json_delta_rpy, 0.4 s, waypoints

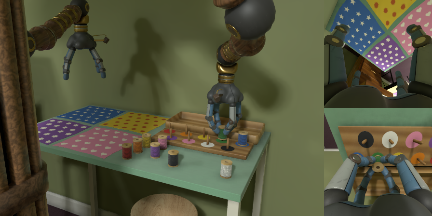R 686 -315 847, 0 0 -100, 71 71 0, 28, tips 0 -23 178, 24 0 179, -1 24 178, -25 0 179. L 662 334 1017, 0 0 -100, 0 -100 0, 195, tips 0 110 179, 110 0 179, 0 -110 179, -110 0 179. Base. Camera -404 -599 1232, 86 43 -27, 45 -89 0

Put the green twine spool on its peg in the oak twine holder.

{"right": {"position": {"x": 0.4, "y": -0.3, "z": -10.0}, "rotation": {"roll": -0.1, "pitch": -0.2, "yaw": -0.6}, "grip": 0.07, "thumb": {"thumb_x": 0.0, "thumb_y": 11.8, "thumb_z": -6.2}, "index": {"index_x": -18.9, "index_y": 0.0, "index_z": -10.2}, "middle": {"middle_x": 1.0, "middle_y": -16.8, "middle_z": -8.9}, "ring": {"ring_x": 17.6, "ring_y": 0.0, "ring_z": -8.7}}, "left": {"position": {"x": 0.3, "y": 0.3, "z": -0.4}, "rotation": {"roll": 0.0, "pitch": -0.1, "yaw": 0.0}}, "base": {"forward": -0.2, "left": 0.1, "turn_left": 0.0}}
